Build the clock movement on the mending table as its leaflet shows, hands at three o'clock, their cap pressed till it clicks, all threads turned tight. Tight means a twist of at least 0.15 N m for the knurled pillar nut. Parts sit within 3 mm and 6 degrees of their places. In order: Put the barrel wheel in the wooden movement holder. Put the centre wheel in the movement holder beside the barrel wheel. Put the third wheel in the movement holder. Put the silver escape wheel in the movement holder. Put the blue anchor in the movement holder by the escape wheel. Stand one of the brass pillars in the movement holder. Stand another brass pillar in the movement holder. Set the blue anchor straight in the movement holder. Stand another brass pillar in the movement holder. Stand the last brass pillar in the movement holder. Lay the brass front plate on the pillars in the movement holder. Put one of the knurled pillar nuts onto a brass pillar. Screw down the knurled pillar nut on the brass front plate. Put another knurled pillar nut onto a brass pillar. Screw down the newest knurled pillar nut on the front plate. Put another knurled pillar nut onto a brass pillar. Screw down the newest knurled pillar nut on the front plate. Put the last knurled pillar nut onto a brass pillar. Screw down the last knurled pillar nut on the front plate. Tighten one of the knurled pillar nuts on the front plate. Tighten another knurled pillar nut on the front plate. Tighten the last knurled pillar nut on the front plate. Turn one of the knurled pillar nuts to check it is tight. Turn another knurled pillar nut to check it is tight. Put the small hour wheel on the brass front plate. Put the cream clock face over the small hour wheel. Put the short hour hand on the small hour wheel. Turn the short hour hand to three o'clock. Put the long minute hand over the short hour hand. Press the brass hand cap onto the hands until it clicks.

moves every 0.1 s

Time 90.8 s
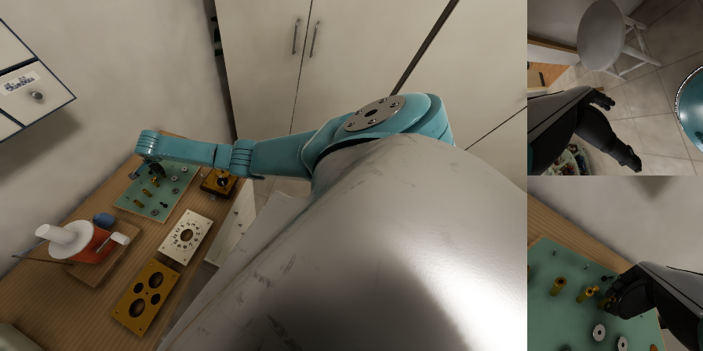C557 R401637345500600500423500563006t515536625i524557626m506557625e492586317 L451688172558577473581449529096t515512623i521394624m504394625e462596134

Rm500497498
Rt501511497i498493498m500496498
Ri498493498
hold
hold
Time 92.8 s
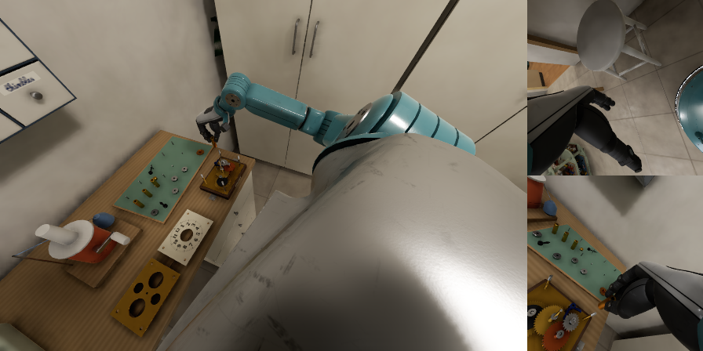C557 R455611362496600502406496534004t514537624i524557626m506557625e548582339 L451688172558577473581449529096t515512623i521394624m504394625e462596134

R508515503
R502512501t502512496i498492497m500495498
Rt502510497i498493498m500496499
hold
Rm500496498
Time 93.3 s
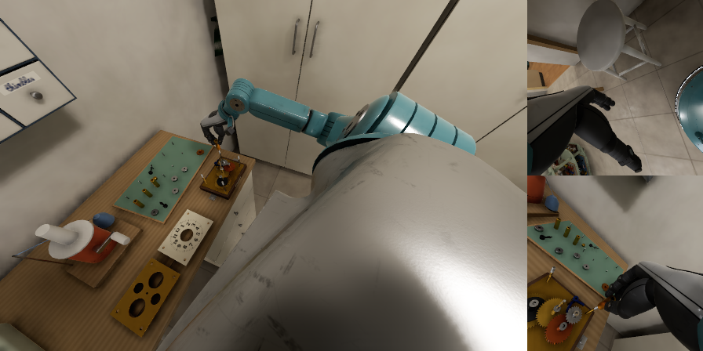C557 R457616363496600502406496534005t514537625i524557626m506557626e551582338 L451688172558577473581449529096t515512623i521394624m504394625e462596134

Ri498493497
hold
hold
hold
R500501501498500502500
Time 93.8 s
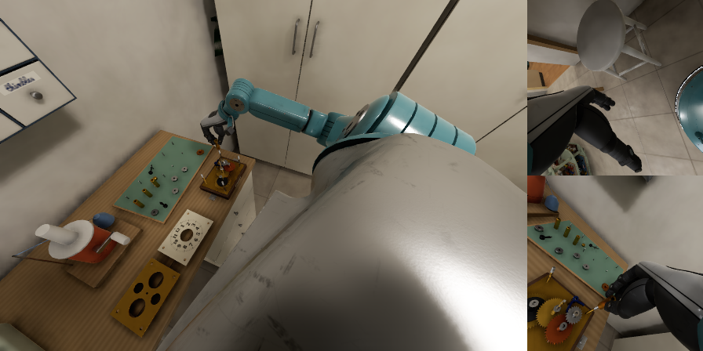C557 R457616363496600501406496534005t514537625i524557626m506557625e551582338 L451688172558577473581449529096t515512623i521394624m504394625e462596134

R500502501497500503500
R501503501497500502500
R500503500
R500505500
R500505500
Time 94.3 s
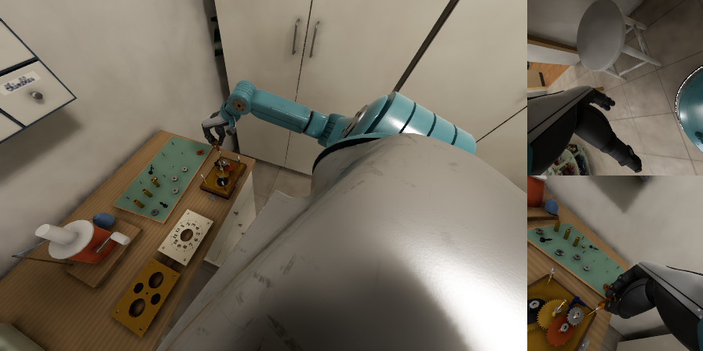C557 R457618363494600498406495534005t514537625i524557626m506557625e551582337 L451688172558577473581449529096t515512623i521394624m504394625e462596134

R500504500
hold
hold
R500499500
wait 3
R500499500
hold
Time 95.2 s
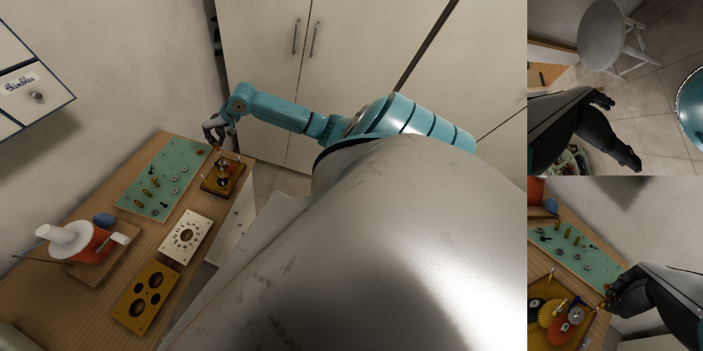C557 R457618363494600498406495534005t514537625i524557626m506557625e551583337 L451688172558577473581449529096t515512623i521394624m504394625e462596134

hold
hold
R500510500
R500521500
R500528500
R500528500
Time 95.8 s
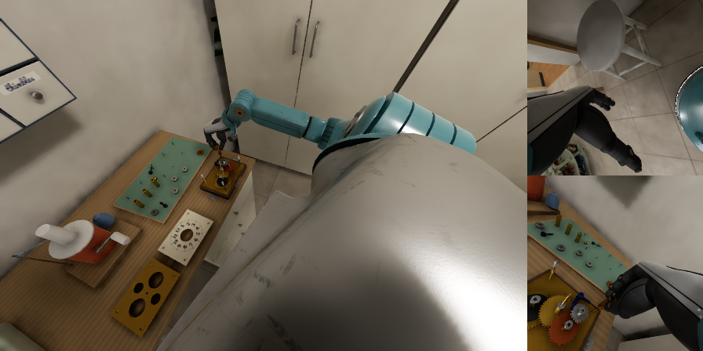C557 R457625363494600498406495534005t514537625i524557626m506557625e551585335 L451688172558577473581449529096t515512623i521394624m504394625e462596134

R499524500
R500519500
R500511500500500499500
hold
hold
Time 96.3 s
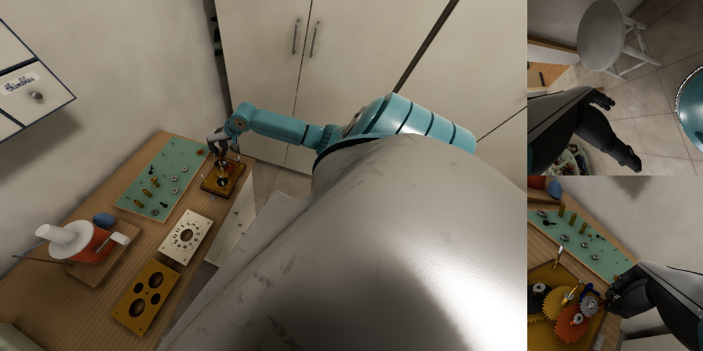C557 R457633363495600498406496534005t514537625i524557626m506557625e550587333 L451688172558577473581449529096t515512623i521394624m504394625e462596134

hold
Rt501506498i499496499m500498499
Rt500499500i500499500m500499500
Ri500501500m500501500
Rt500499500i500502500m500502500
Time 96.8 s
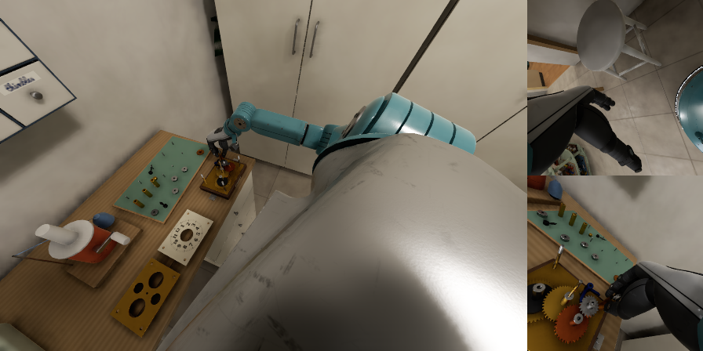C557 R457633363495600498406496534008t514535625i524558626m506558625e550587333 L451688172558577473581449529096t515512623i521394624m504394625e462596134

Rt500499500i500503500m500503500
Rt500498500i500503500m500503500
Rt501493499i500507499m500507500
Rt501494499i500505499
Rt501496500m500503500
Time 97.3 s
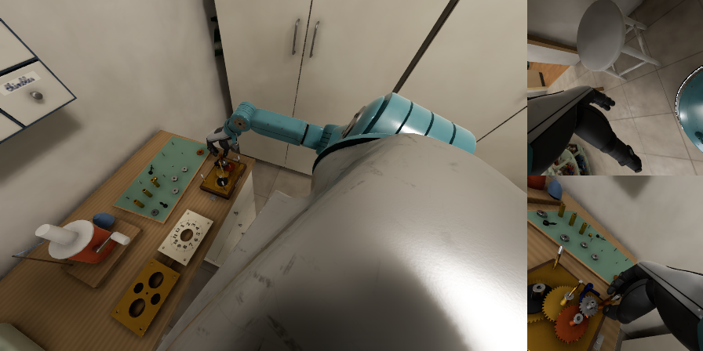C557 R457633363495600498406496534020t515529624i524565625m506565625e550587333 L451688172558577473581449529096t515512623i521394624m504394625e462596134

hold
R500493500
R500480499
R495473493500499500500
R488476483500497500500
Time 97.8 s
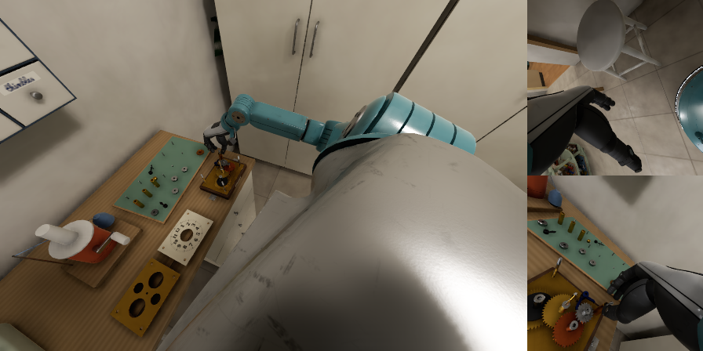C557 R456625361495600498406496533021t515529625i524565625m506565625e550586335 L451688172558577473581449529096t515512623i521394624m504394625e462596134

R481485471500496499500
R475493461500495499500
R469498456501495499500
R465500456501494499500
R461500461500494499500
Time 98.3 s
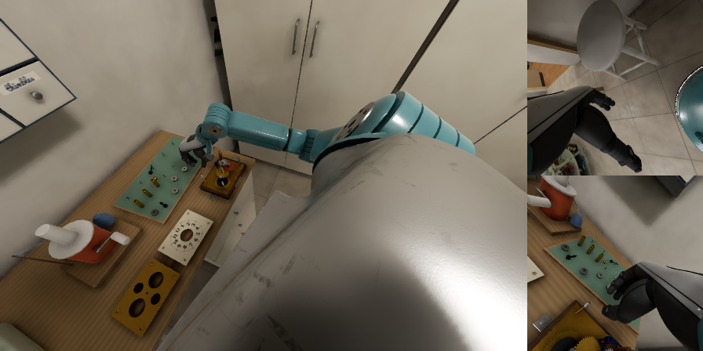C557 R441623341497600499403497524021t515529625i524565625m506565625e538591332 L451688172558577473581449529096t515512623i521394624m504394625e462596134

R456500469500494499500
R450499479501494499500
R447499488501494499500
R446499496501494500500
R445500501501494500500
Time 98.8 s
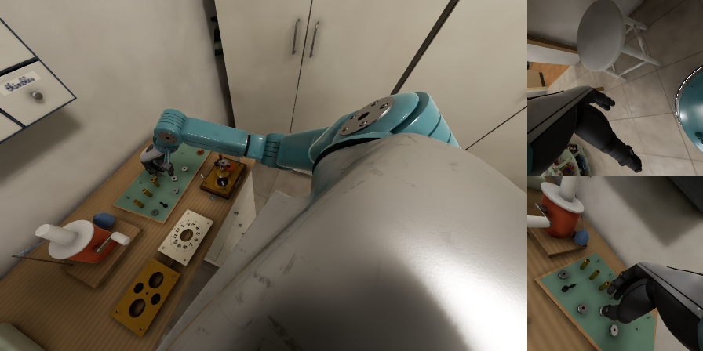C557 R414622333499600500401499513021t515529625i524565625m506565625e511590327 L451688172558577473581449529096t515512623i521394624m504394625e462596134

R449503504500495500500
R457508504500496500500
R471514503501497500500
R486518502
R496516502
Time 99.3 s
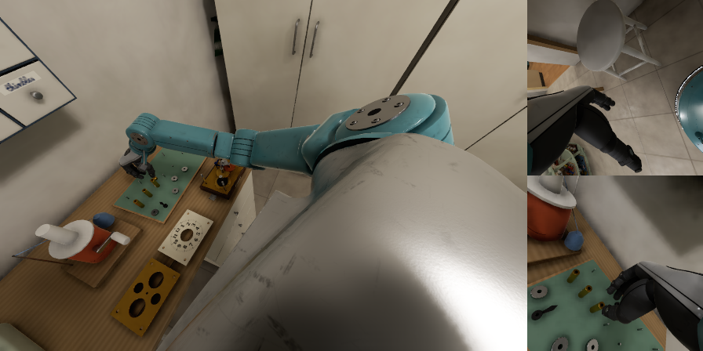C557 R398627334500600500400500507021t515529625i524565625m506565625e492582322 L451688172558577473581449529096t515512623i521394624m504394625e462596134

hold
hold
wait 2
R500501500
hold
hold
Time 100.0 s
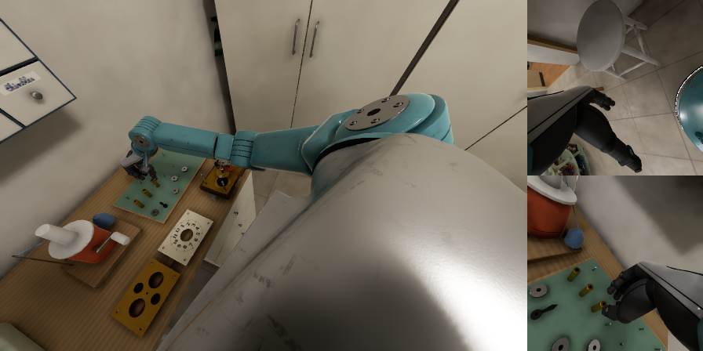C557 R398630334500600500400500508021t515529625i524565625m506565625e492583321 L451688172558577473581449529096t515512623i521394624m504394625e462596134

hold
R500504501t500499500i500501500m501502500
R500509501
R500512500
R501514500t500499500
R500514500
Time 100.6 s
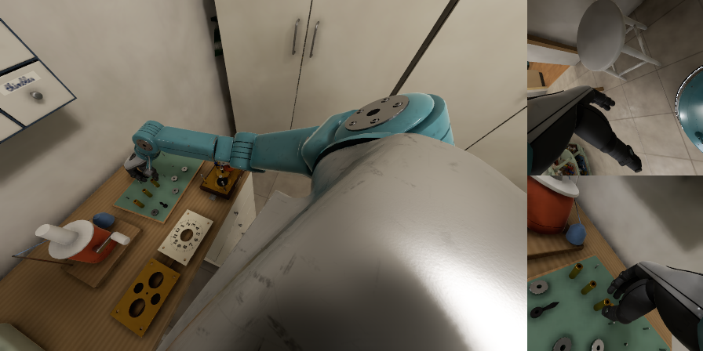C557 R398634334500600500400500508023t515528625i524566625m507567625e492584320 L451688172558577473581449529096t515512623i521394624m504394625e462596134

R500512500
R500507500
hold
hold
hold
Rt500506500i500495500m500495500
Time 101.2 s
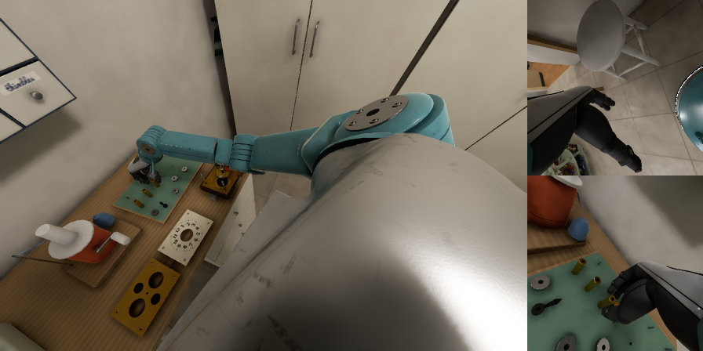C557 R398638334500600500400500508023t515528625i524566625m507567625e492584319 L451688172558577473581449529096t515512623i521394624m504394625e462596134

hold
Rt500506500m500495500
Rt500505500i500495500m500495500
Rt500505500i500495500m500495500
Rt500505500i500495500m500495500
